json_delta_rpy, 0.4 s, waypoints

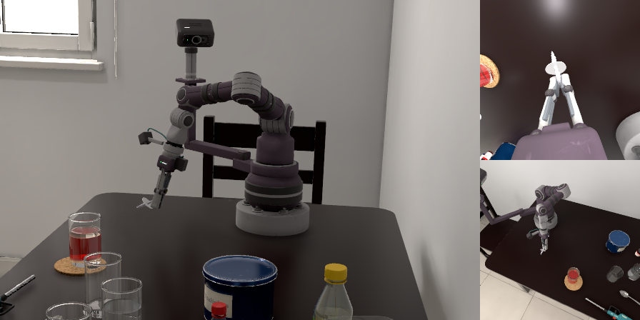R 261 -85 78, 24 -12 -96, -84 -52 -14, 4. Camera 1112 1249 526, -61 -76 -22, -78 62 3

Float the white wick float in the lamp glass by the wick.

{"arm": {"position": {"x": 66.9, "y": 25.7, "z": 49.9}, "rotation": {"roll": 16.2, "pitch": -5.0, "yaw": -32.7}, "grip": 0.00}}
